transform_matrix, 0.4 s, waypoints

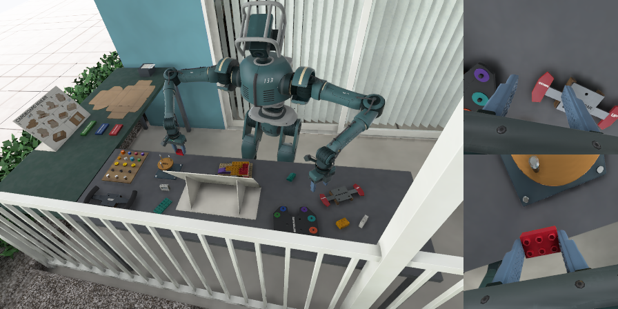R 405 -399 73, 0 0 -100, 12 -99 0, 46. L 375 410 98, 0 -1 -100, -82 57 -1, 62. Base. Camera 1177 515 1129, -57 -41 -71, -46 88 -13
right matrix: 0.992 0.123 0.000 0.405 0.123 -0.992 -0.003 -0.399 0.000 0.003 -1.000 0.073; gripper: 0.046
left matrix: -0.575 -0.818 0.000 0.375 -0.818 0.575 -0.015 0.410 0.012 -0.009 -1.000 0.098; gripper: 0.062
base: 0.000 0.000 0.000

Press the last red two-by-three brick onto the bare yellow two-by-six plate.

right matrix: 0.977 0.213 0.001 0.375 0.213 -0.977 -0.002 -0.258 0.001 0.002 -1.000 0.087; gripper: 0.036
left matrix: -0.380 -0.925 0.011 0.416 -0.925 0.380 -0.003 0.560 -0.001 -0.012 -1.000 0.098
